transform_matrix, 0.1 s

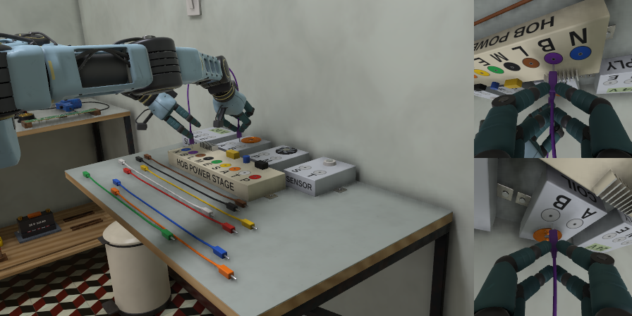R 710 69 906, 57 36 -74, -50 86 4, 4, tips 19 -9 129, 19 11 130, -19 5 128, -19 -5 128. L 583 117 906, 65 -26 -71, 34 94 -3, 4, tips 19 10 129, 19 -11 130, -19 -5 127, -19 5 127. Base. Camera -4 -941 1199, 54 78 -30, 81 -58 -7
right matrix: -0.653 -0.502 0.567 0.710 -0.351 0.864 0.361 0.069 -0.671 0.037 -0.740 0.906; gripper: 0.004; thumb: 0.019 -0.009 0.129; index: 0.019 0.011 0.130; middle: -0.019 0.005 0.128; ring: -0.019 -0.005 0.128
left matrix: -0.676 0.343 0.652 0.583 0.224 0.939 -0.262 0.117 -0.702 -0.031 -0.711 0.906; gripper: 0.004; thumb: 0.019 0.010 0.129; index: 0.019 -0.011 0.130; middle: -0.019 -0.005 0.127; ring: -0.019 0.005 0.127
base: 0.000 0.000 0.000

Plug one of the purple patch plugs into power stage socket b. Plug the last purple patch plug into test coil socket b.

right matrix: -0.640 -0.496 0.587 0.708 -0.335 0.868 0.367 0.066 -0.691 0.038 -0.721 0.904; gripper: 0.000; thumb: 0.019 0.020 0.110; index: 0.019 -0.032 0.091; middle: -0.019 -0.030 0.096; ring: -0.019 0.030 0.096
left matrix: -0.686 0.343 0.642 0.585 0.228 0.939 -0.257 0.117 -0.691 -0.030 -0.722 0.905; gripper: 0.000; thumb: 0.019 -0.019 0.111; index: 0.019 0.032 0.092; middle: -0.019 0.030 0.097; ring: -0.019 -0.030 0.097
